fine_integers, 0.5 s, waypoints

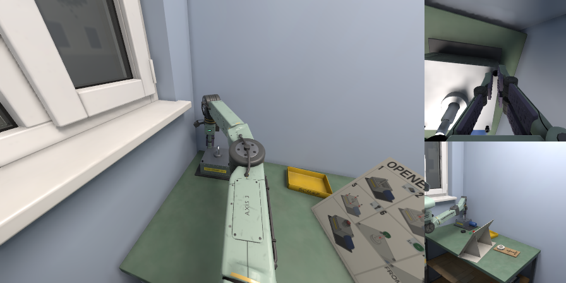R 895 246 103, 9 6 -99, 97 22 10, 7. Base. Camera 242 27 535, 82 26 -51, 30 -95 0
89497,24590,10251,19326,24348,1626,739,0,0,0

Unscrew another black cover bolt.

89915,24903,10196,8913,29367,1235,27,1,4,1
